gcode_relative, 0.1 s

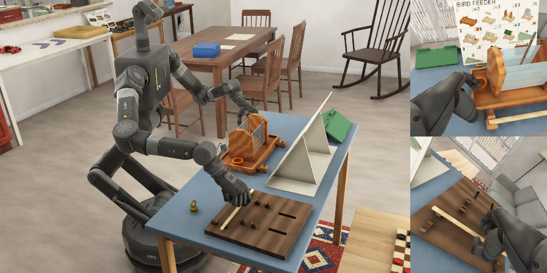R 533 -580 45, 0 0 -100, 96 -29 0, 10, tips 17 29 107, 17 65 108, 6 43 74, -10 40 66, -21 39 59. L 486 15 68, -5 -52 -85, -100 9 0, 55, tips 15 -12 125, 24 -81 126, 6 -82 125, -10 -40 66, -21 -39 60. Base. Camera 739 -1654 860, -24 86 -44, 97 23 -8

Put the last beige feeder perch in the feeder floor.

T1 G91 G1 X-0.2 Y-0.5 Z-3.3 A0.0 B0.0 C0.0 S10.1
T2 G91 G1 X0.0 Y0.0 Z0.0 A0.0 B0.0 C0.0 S55.2
